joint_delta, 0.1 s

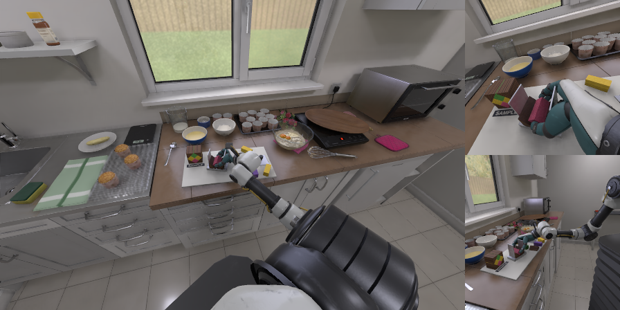R joints -2 31 107 18 -46 78, 524 -359 964, 55 50 -67, 67 -74 0, 52, tips 16 13 124, 24 79 125, 6 80 125, -10 41 61, -21 40 55. Torso joints 419. Base. Head -40 43. Camera 56 -58 1527, 55 -47 -69, -64 -77 0

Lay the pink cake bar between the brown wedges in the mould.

R500500500500499500501t499499500i500501500m500501501r500500500l501500501 B500500500
